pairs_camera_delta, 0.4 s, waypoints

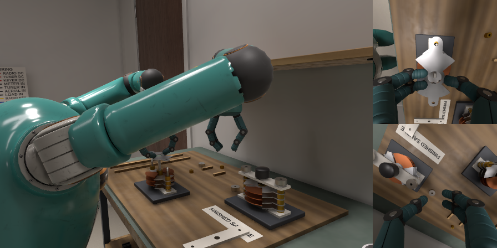R 115 61 773, 4 99 15, -93 -2 38, 28, tips 0 -23 146, 12 22 147, -12 22 147. L -87 101 840, 7 98 16, 87 -14 47, 27, tips 0 24 130, 12 -20 131, -12 -20 130. Base. Camera 346, -4 -99 -15

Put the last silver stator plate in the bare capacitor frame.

R: grip=+1 thumb thumb_x=+0 thumb_y=+0 thumb_z=+0 index index_x=+0 index_y=+0 index_z=+0 middle middle_x=+0 middle_y=+0 middle_z=+0 | L: position x=+3 y=+14 z=+0 rotation rx=+0.5 ry=+0.5 rz=+0.2 grip=-15 thumb thumb_x=+0 thumb_y=-6 thumb_z=-3 index index_x=+0 index_y=+5 index_z=-2 middle middle_x=+0 middle_y=+5 middle_z=-2
